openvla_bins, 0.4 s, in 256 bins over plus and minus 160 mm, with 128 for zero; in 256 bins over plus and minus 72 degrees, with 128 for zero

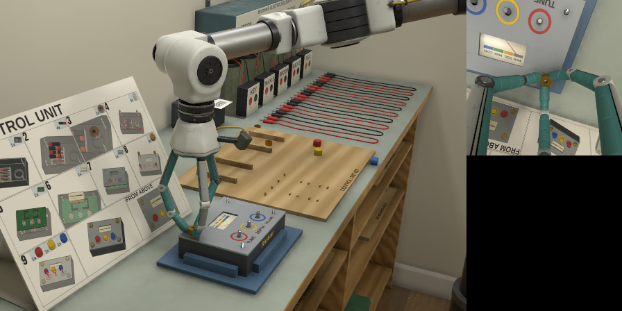R -71 126 1144, -5 93 37, -63 26 -73, 11, tips 0 -11 199, 12 6 198, -10 6 199. Base. Camera 616, 5 -93 -37

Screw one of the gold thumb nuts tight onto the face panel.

128 126 128 131 77 107 19 127 118 131 143 135 134 116 134 132 128 128 128
